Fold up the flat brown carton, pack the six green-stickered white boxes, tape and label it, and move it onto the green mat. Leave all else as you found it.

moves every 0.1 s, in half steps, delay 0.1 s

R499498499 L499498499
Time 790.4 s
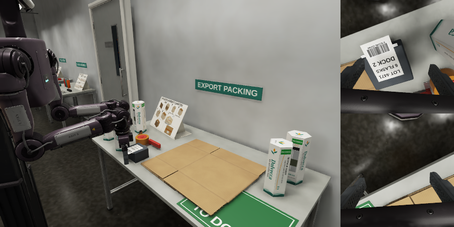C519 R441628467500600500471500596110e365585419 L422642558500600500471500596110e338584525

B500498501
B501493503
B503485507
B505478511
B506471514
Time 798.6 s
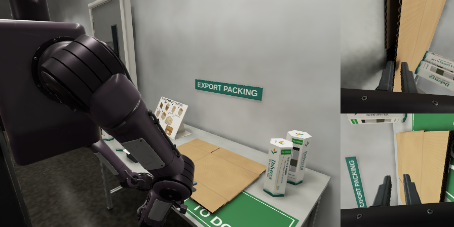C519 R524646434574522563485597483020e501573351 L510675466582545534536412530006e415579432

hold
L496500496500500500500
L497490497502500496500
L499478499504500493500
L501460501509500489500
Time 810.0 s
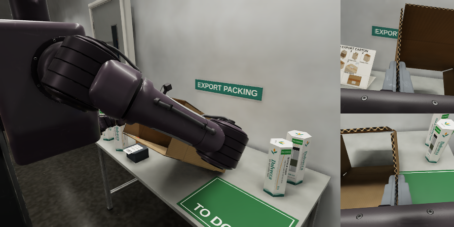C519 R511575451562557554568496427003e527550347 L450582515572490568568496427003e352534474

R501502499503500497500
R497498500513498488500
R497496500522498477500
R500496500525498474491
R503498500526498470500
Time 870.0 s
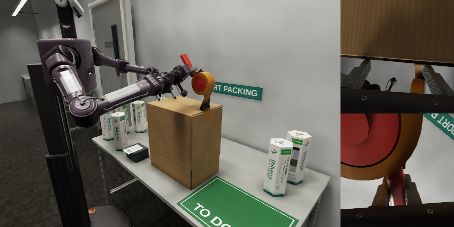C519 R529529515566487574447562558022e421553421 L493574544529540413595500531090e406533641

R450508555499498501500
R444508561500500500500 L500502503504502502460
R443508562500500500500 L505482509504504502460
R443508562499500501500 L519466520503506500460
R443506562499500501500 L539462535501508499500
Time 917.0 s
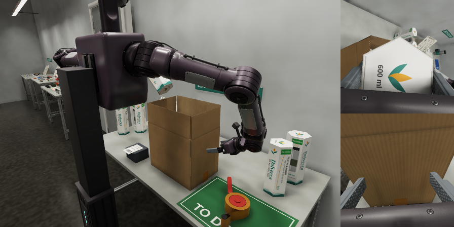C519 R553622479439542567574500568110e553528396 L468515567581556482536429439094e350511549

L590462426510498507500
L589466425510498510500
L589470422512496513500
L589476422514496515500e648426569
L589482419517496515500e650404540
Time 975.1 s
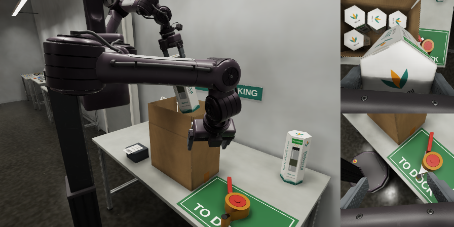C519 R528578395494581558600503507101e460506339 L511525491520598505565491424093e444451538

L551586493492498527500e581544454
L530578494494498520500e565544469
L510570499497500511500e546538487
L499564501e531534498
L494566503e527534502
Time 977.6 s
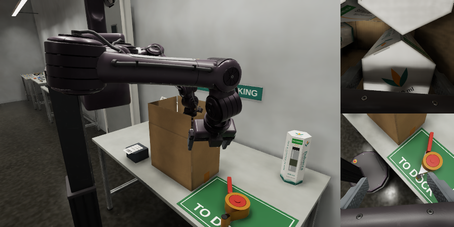C519 R528578396494581558600503507101e460505339 L523620490500600500566500425101e478508534

L497478503
L496454501
L496432504
L494416508
L492402515
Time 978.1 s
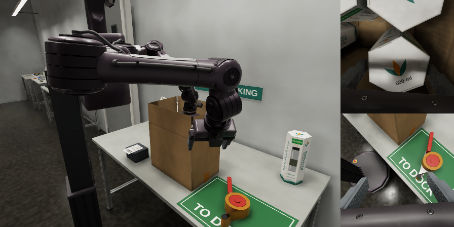C519 R528578396494581558600503507101e460506339 L523608491500600500566500425101e476499538

L492394524e477434525
L492390527e472432523
L491390522e471436516
L493392513e474444508
L496400504e479450498
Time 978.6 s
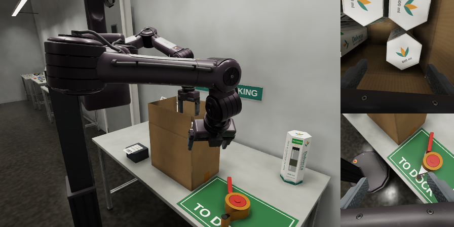C519 R528578396494581558600503507101e460506339 L521579497501600499566499425101e468482544

L497438500e487468493
L497480500
hold
hold
hold
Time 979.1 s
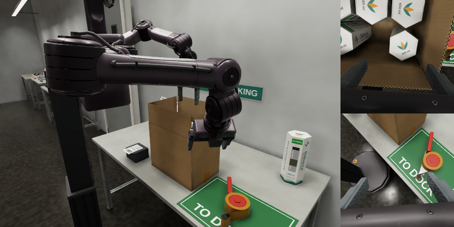C519 R528578395494581558600503507101e460506339 L521568496500600500566500425101e466478543

hold
L494498503
L494498503
hold
hold
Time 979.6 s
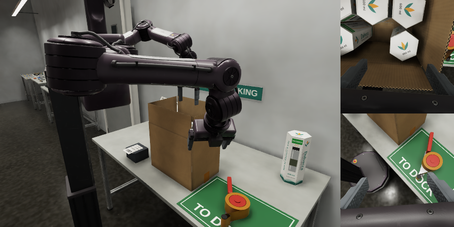C519 R528578396494581558600503507101e460506339 L521568497500600500566500425101e466477544

hold
B501496505
B502489514
B504480525
B505473534
B507466542
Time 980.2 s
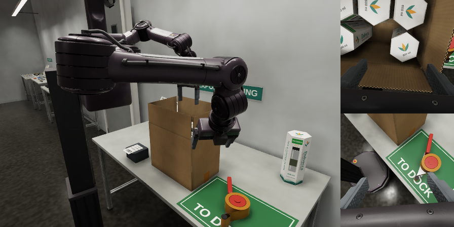C519 R534577398491581557599502512101e473506336 L522568498500600499570499429101e465478540

B509460550
B510456556
B511453561
B512451564
B512449565
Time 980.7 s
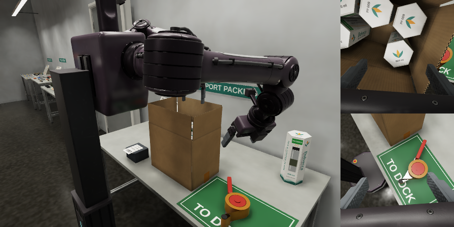C519 R562578405479581555594503533101e516506333 L529568501500600500584500445101e463478531

B512449565
B512451563
B511453560
B509457555
B508462549
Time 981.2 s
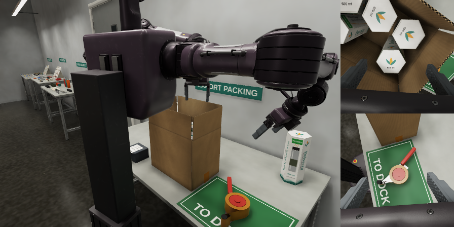C519 R590578422466581548584503554101e561506340 L534568507500600500594500467101e463478521

B507468541
B506474533
B504482523
B502490513
hold
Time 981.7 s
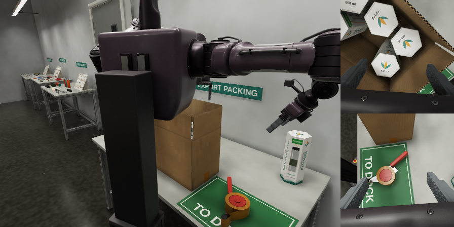C519 R602578434460581543576503565101e581506347 L537568511500600500598500479101e463477516

hold
hold
hold
hold
hold
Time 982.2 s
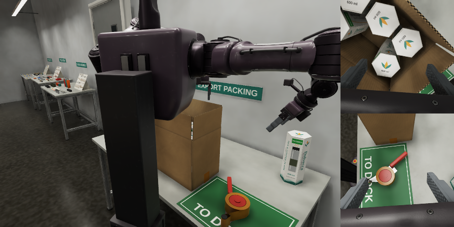C519 R602577434461581543576503565101e581506347 L536568511500600500598499479101e464478516

hold
hold
hold
R532506533497514497509e532490522
R567514568494530497500
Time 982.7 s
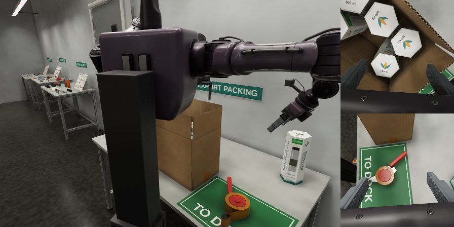C519 R603578435461581543577503564101e584505349 L536568511500600500598500479101e464477516

R582516582494532497500
R587512583496530496500
R584508580496528496500
R580504579497528497500
R578504580497528497500
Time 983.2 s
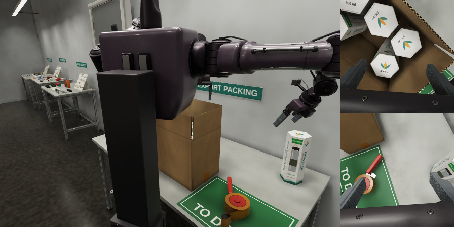C519 R626582457476584548592504540110e599507366 L537568511500600500598500479101e464477516

R580506579496526496500
R583508579493526496500
R583512579494528497500
R581520577494530497500
R580530573493532496500
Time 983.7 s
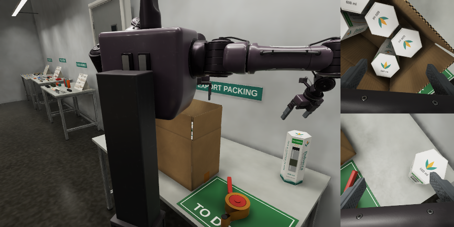C519 R649585479489587548599503516110e610511390 L536568511500600500598500479101e464477516

R566550561492536494500
R551564545492538494500
R528544523495526494500e506512553
hold
L496498496
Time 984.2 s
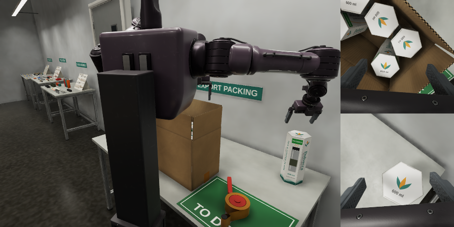C519 R663598493505590543599500489110e613515405 L536568511500600500598500479101e464477516

hold
hold
hold
hold
R497496500
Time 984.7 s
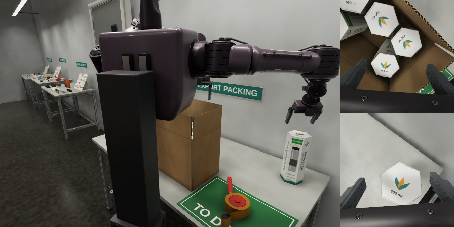C519 R663597492505590543599500488110e613515405 L536568511500600500598500479101e464477516

hold
hold
hold
hold
R497534497500502500500
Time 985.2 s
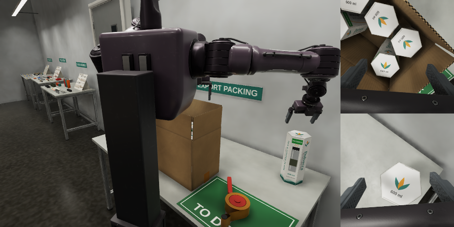C519 R663597492505590543599500488110e613515405 L536568511500600500598500479101e464477516

R499572496
R500586494500502500500
R503578494
R500564494
R496548496500500500460
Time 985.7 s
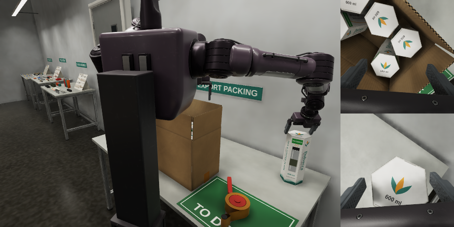C519 R664616491506590543599500487110e612522411 L537568511500600500598500479101e464477516

R494528497500500500460
R494514497501502499460
hold
R497498497500500500500
R499496499500500500460
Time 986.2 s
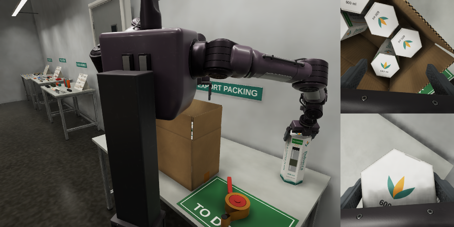C519 R664622491506590544599500486095e611525412 L536568511500600500598500479101e464477516

R496498498500500500490
R496498498500500500490
R496496498500500500490
R496490498
R496478498
R497446500
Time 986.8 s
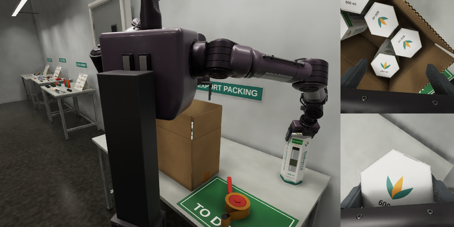C519 R664621491506590543599501486093e611524412 L537568511500600500598500479101e464478516

R496426498
R494442497
R494474497
hold
hold
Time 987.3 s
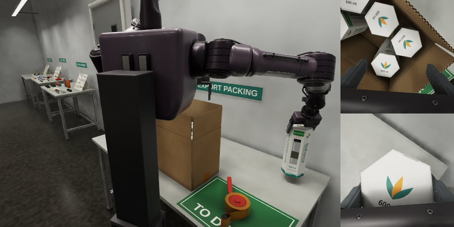C519 R664611491506590544599500486093e612520408 L536568511500600500598500479101e464477516

hold
hold
hold
hold
hold
